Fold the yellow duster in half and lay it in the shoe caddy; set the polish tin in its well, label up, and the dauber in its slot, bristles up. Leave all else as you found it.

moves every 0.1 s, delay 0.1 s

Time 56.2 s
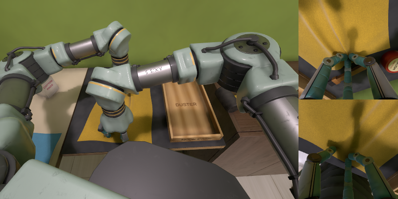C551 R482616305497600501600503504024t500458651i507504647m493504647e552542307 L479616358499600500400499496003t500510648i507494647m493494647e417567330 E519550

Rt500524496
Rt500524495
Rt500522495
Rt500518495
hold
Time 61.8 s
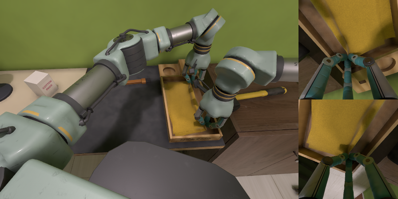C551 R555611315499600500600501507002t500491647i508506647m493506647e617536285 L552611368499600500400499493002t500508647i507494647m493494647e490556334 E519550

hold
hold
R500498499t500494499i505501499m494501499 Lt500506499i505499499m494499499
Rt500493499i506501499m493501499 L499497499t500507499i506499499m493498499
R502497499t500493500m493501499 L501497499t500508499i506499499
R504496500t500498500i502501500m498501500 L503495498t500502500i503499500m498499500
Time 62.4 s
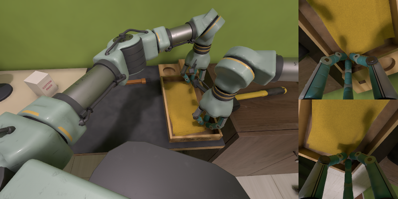C551 R555610315499600500600501507013t500485646i512506646m487506646e617536285 L552610368499600500400499493012t500515646i512493646m487493646e490556334 E519550

R508493500t500501500 L507493498t500499501i500500501
R511488500 L511488498
R512478500 L511477499i499500500
R510468499 L509467499
R506464499 L505464499
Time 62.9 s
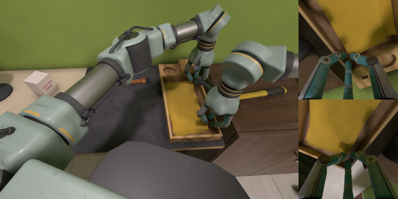C551 R559605315499600501600501507013t500486646i513507646m487507646e620533282 L556605368499600500400499493012t500514647i512493647m487493646e495552332 E519550

R503467499 L502467499
R500477499 L500477499
hold
hold
hold
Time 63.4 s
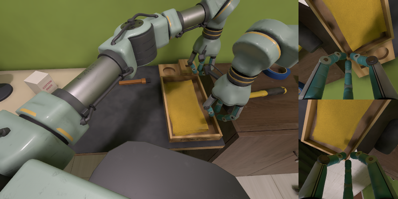C551 R560597315499600501600501507013t500486646i513507646m487507646e620527280 L557597368499600500400499493012t500514647i512493646m487493646e497546331 E519550

hold
R502495497 L495499498500506500500t500505500i504498500m497498501
R506490494 L489498499500514500500t500513500i511493500m490494501
R513482488 L480498500500528500500t500520499i518490500m483490500
R519475483 L472498500500542500500t500525500i522487500m478487500
R526468476 L463498501500556500500t500524500i522487500m478487500
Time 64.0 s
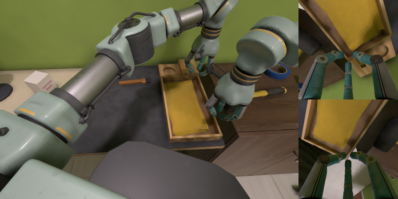C551 R563594314499600501600501507013t500486646i513507646m487507646e623525276 L554597368499600500400499510041t500530647i524486646m476486647e492545333 E519550

R531465472 L457498501499566500500e455499516
R536465467 L453497501499572500500
R539469465 L451497502499575500500
R543474463 L451497502499576500500
R544478461 L451497502499576500500
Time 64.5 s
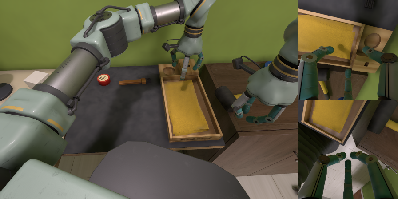C551 R576581303499600501600501507013t500486646i513507646m487507646e634519258 L538596369500600501445499583082t500550647i543475646m458475647e472543339 E519550

R546481460 L451498502499576501500
R545482460 L451497502500576500500
R542484463 L451497502500576500500
R537485467 L451498502499576500500
R529488474 L451498502499577501500
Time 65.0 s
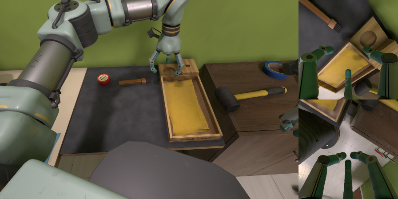C551 R594574288499600501600501507013t500486646i513507646m487507646e643520235 L519595370500600501542499591083t500550647i543475646m457475647e453538340 E519550

R520491481 L450498502499577501500
R511495489 L451497502500577500500
L451497502500576500500e459493493
L451498502499576500500
R499498499 L451498502499576500500
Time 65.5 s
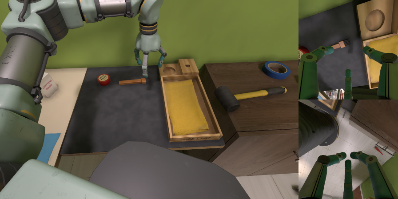C551 R601572283499600501600501507013t500486646i513507646m487507646e645522228 L501595371500600501599500512083t500550647i543475646m457475647e437534337 E519550

L450498502499576500500
L450499502499573500500
L447500503500565500500
L445503502500554500500
L440507503500538500500
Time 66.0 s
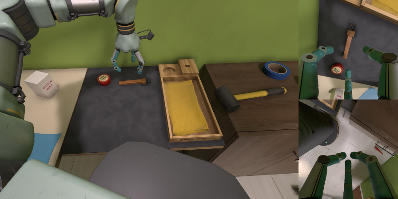C551 R601573283499600500600501507013t500486646i513507646m487507646e645522228 L482595372500600500567500426083t500550647i543475646m457475647e421531332 E519550

L436511503500524500500
L437513503500513501500
L442513503
L455511501
L467507501
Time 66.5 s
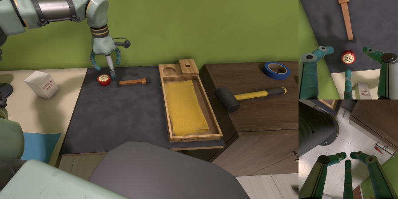C551 R601572283499600500600501507013t500486646i513507646m487507646e646522228 L459600374500600500543500410083t500550647i543475646m457475647e407534325 E519550

L481504500500500500500
hold
hold
hold
hold
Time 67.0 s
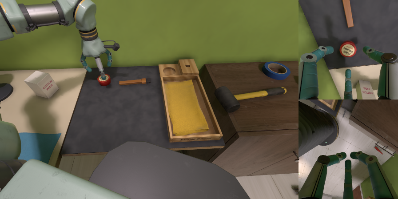C551 R601572283499600500600501507013t500486646i513507646m487507646e646522228 L452602374500600500543500410083t500550647i543475646m457475647e404535323 E519550

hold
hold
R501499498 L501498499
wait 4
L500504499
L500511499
